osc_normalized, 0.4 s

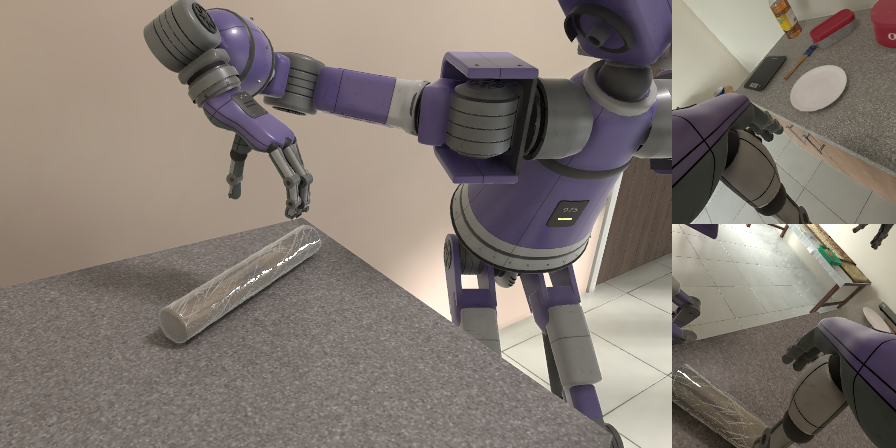R 205 -508 134, 0 0 -100, 50 86 0, 85, tips 15 -3 125, 21 97 126, 3 97 125, -13 97 122. L 585 -7 239, 0 0 -100, -100 0 0, 96, tips 15 12 123, 21 -106 124, 4 -106 125, -13 -107 122. Camera 891 -483 406, -91 9 -41, 9 100 2

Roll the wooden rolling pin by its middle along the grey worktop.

[-0.003, 0.007, 0.008, 0.000, 0.000, 0.000, -0.77, 0.000, 0.000, 0.000, 0.000, 0.000, 0.000, 0.000, 0.000, 0.000, 0.000, 0.000, 0.000, 0.000, 0.000, 0.000, 0.000, 0.000, 0.000, -1.00, 0.000, 0.000, 0.000, 0.000, 0.000, 0.000, 0.000, 0.000, 0.000, 0.000, 0.000, 0.000]
